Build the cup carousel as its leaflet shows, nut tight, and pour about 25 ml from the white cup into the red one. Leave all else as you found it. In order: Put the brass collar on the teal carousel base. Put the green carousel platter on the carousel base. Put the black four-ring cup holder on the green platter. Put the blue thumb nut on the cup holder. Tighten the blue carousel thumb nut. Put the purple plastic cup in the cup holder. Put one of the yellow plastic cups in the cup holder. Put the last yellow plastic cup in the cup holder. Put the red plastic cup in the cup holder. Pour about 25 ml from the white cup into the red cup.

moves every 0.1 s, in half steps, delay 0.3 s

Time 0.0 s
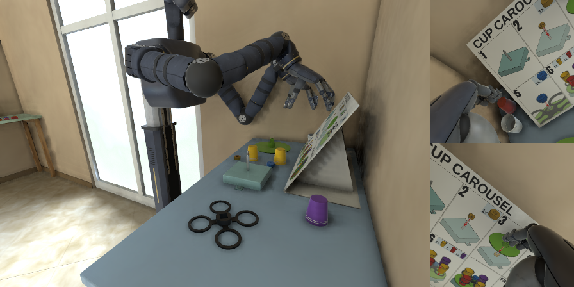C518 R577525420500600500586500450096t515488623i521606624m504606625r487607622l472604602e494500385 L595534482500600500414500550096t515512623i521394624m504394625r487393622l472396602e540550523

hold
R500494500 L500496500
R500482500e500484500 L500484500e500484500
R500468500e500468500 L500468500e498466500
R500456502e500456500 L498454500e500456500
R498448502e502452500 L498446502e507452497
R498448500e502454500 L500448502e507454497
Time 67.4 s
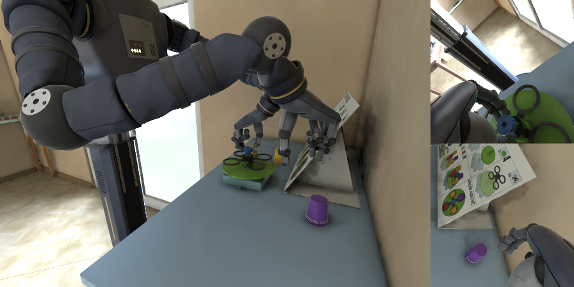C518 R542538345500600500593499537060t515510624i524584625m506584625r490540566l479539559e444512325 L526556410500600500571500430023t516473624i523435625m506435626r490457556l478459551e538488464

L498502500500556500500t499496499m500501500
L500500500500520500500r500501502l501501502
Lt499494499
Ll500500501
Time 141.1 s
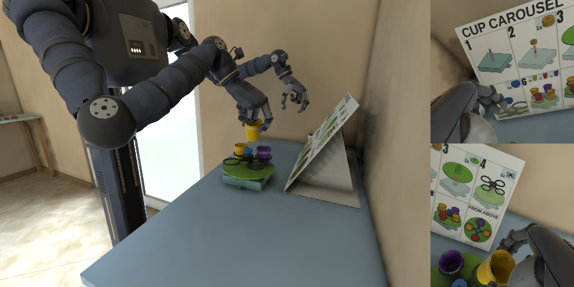C518 R527533395505597525582510444040t515520624i523576625m506575625r490543556l478542551e456515340 L584534470480597486404483523050t515486624i524421625m507421625r490460566l479461559e508498532

R506560509475492506500 L555516546528510477500
R503564505486494502500 L567522534524508478500
R500554500496498499500 L578530518520506481500
R500532498 L580534496512504488500
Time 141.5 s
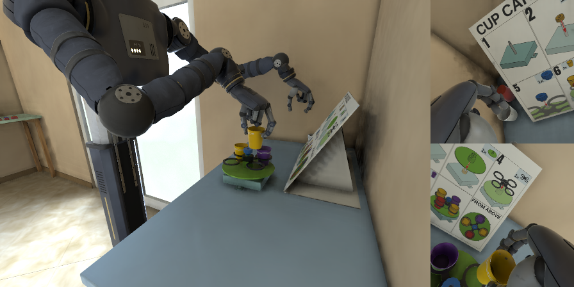C518 R529544396500600500586501450040t515520624i523576625m506575625r490543556l478542551e461513344 L598538483498599510404496529050t515486624i524421625m507421625r490460566l479461559e510496532

R500510498 L579534479505502495500
Rt500511498i500493499m501494499 L578534471
L577536467500500498500
L573538468
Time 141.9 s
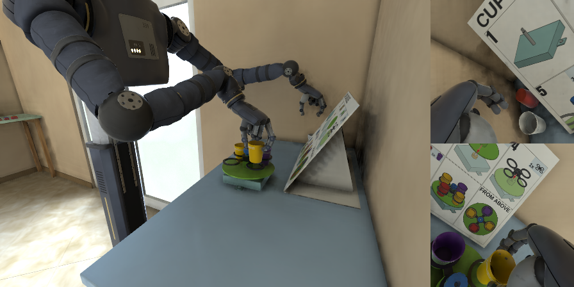C518 R530550396500600500587500450040t515520624i523576625m506575625r490543556l478542551e459515345 L614544483505598518405499531050t515486624i524421625m507421625r490460566l479461559e518501520

L564542471
L538548478
L514548488
L502532498
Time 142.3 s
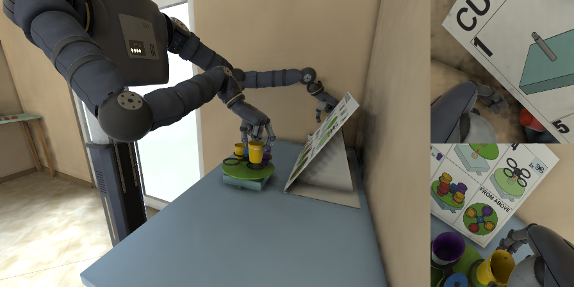C518 R529550396500600500587500450040t515520624i524575625m507575625r490543556l478542551e459515345 L631554476505598518405499531050t515486624i524421625m507421625r490460566l479461559e529501501

Rt500510499i499494500m500495499
hold
L498500498
Rt501509499i499496499m500496499
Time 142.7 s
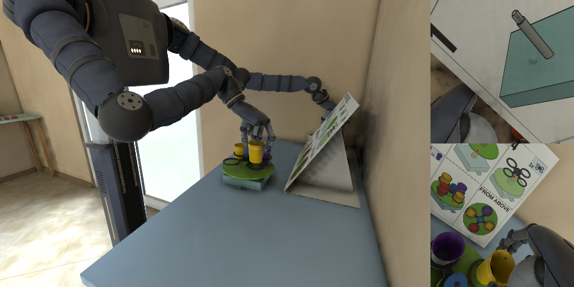C518 R529549396500600500587500450040t515520624i524575625m507575625r490543556l478542551e459515345 L632560476506598518405500531050t515486624i524421625m507421625r490460566l479461559e530502496

Rt501508499m500497499
R500508500t501506499i499497499m500498499 L500508500
R500522500t501505499r500499501l501500501e498500500 L500526500
R500530500t501507499m500497499 L498536498
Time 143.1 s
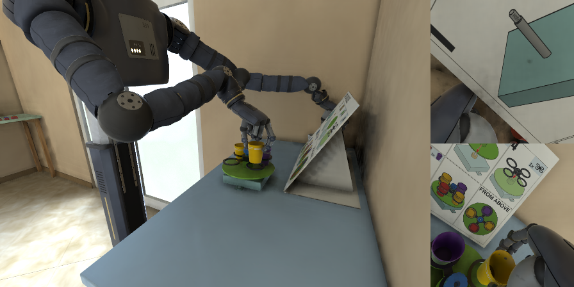C518 R529550396500600500587500450041t514520624i524575625m507575625r490543556l478542551e459516345 L632560476506598518405500531050t515486624i524421625m507421625r490460566l479461559e530502496

R500530500t501509498i499496499m500496499 L498536498
R498532500t501512498i499495499m500495499r500501500 L500532500
R500530500i499494499r500501499l500500499 L500528500
R500522500t501512498m500494499 L500522500
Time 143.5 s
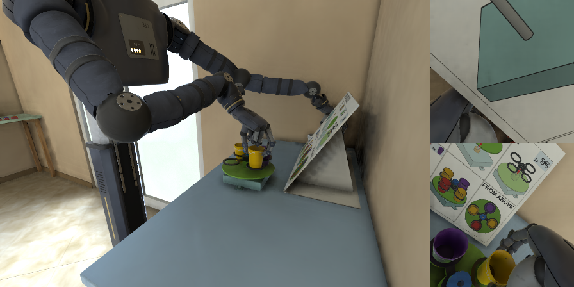C518 R529556396500600500587500450041t515520624i523576625m507575625r490542557l479542552e458516345 L632568476506598518405500531050t515486624i524421625m507421625r490460566l479461559e530502493

L500510500
hold
hold
Rt501506499i500497499m500497499 Lt500492500i500505500m500505500
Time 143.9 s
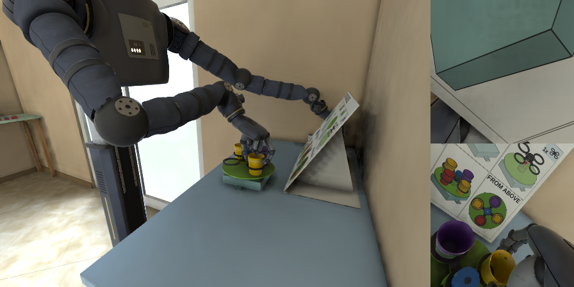C518 R529560396500600500587500450040t515520624i523575625m507575625r490543556l478542551e456518346 L632571476506598518405500531050t515486624i524421625m507421625r490460566l479461559e531502489

Rt499500500i500499500m500499500 Lt500490500
Rt500498500i500502500m500502500 Lt500495500i500505500m500505500
Rt500498500i500503500m500503500 Lt500496500i500505500m500505500
Rt500497500i500504500m500504500 Li500505500m500505500
Rt500492500i500508500m500507500r500499502l500499501 Li499502500m500501500
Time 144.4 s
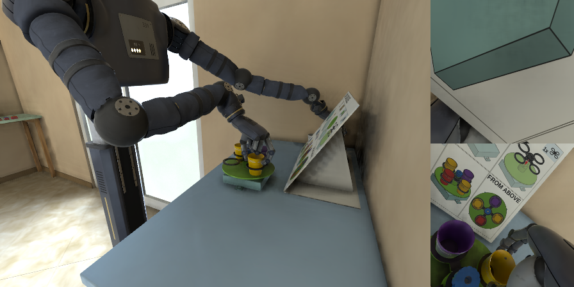C518 R529560396500600500587500450043t515518624i524576625m507576625r490543556l478542551e456518346 L632571476506598518405500531037t515478624i524425625m507426625r490460566l479461559e531502489

Ri500505500r500500504l501497503 Lt501491498i499503499m499502499r500499498l500500498
Rr500499504l501498505 Lt501485496i499505498m499504498r500500497
Ri500501500m500502500r500497504 Lt501486497l501500497
Rr500498504l500500502 Lt501487497i499508499m500507498r500500497
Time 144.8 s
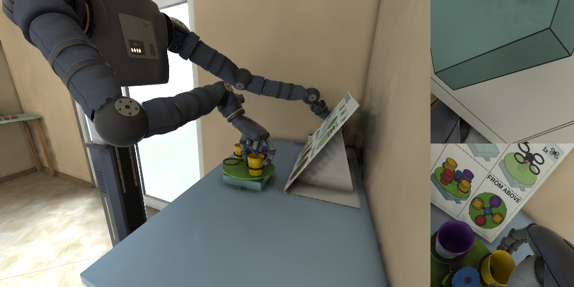C518 R529560396500600500587500450054t515513624i524582625m507581625r490542557l478541551e456518346 L632571476506598518405500531035t515479625i524428626m507428625r490460566l479461559e531502489

R500488500t500497500i500503500m500503500r500499505l500500502 L500486500r500500497l501499497
R500466500 L500464500r500500497
R498440498504502501500r500500502l500500502 L500442500r500500497l500500498
R495420495511504498500r500500501l500500502e511482482 L500426500t500487497r500500497l500500498
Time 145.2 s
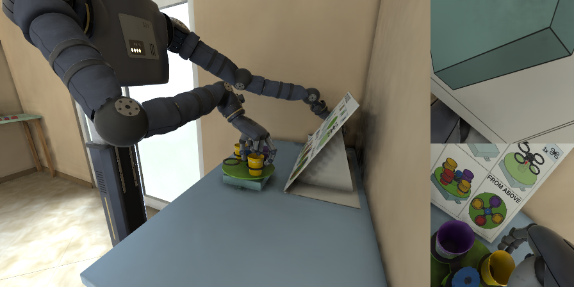C518 R530559396500600500586500450060t515509624i524585625m507585625r490540563l479539556e457518346 L632570476506598518405500531033t515476624i523427625m506429625r490460562l479461556e531502490

R492424490519506495500e500486476 L491420505
R488446488529510495500l501500502 L480422511
R484464485533512496500 L457436523r500499498l500499499
R484474485533512496500 L428456538
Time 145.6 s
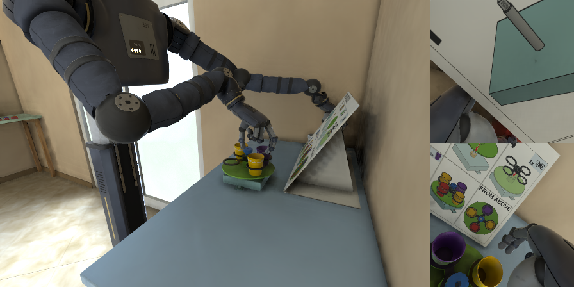C518 R529544395502600508585503448064t515507624i524586625m507586625r490540566l478539559e458515342 L631556476506598518405500531033t515476624i523428626m506429625r490460559l479460553e529502498

R486478487534510494500 L411468545
R486482487534510494500 L405470546497500504500t501488498m500506499r499499499l500499499
R486486485534512494500 L404472526492498509500e445468592
R487486483534512494500 L405472496485496516500e458468568
